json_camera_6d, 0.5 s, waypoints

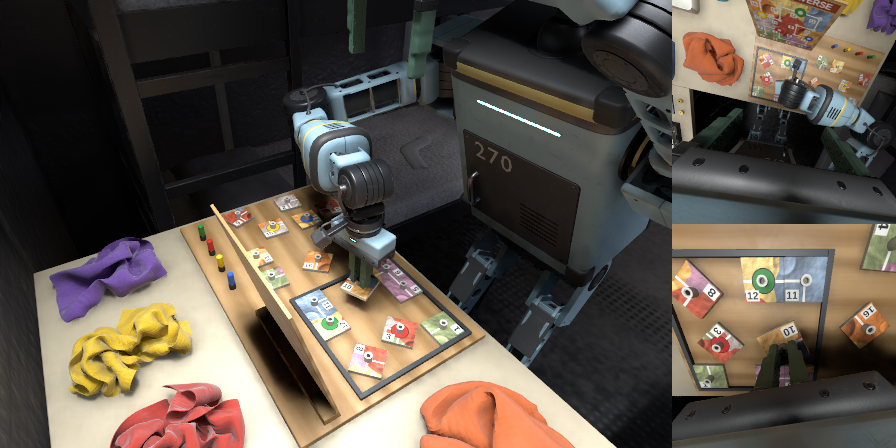R 46 101 805, 0 79 61, -71 -43 56, 13. L 61 -213 539, -1 79 61, -54 -51 67, 110. Base. Camera 637, 1 -79 -61
{"right": {"position": [0.046, 0.101, 0.805], "rotation": [-0.705, 0.429, -0.565, -0.709, -0.431, 0.558], "gripper": 0.013}, "left": {"position": [0.061, -0.213, 0.539], "rotation": [-0.840, 0.325, -0.434, -0.542, -0.513, 0.666], "gripper": 0.110}, "base": [0.000, 0.000, 0.000]}

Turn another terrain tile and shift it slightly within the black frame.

{"right": {"position": [0.034, 0.100, 0.808], "rotation": [0.089, 0.606, -0.790, -0.996, 0.051, -0.073], "gripper": 0.007}, "left": {"position": [0.061, -0.212, 0.540], "rotation": [-0.840, 0.326, -0.433, -0.542, -0.513, 0.665], "gripper": 0.110}, "base": [0.000, 0.000, 0.000]}
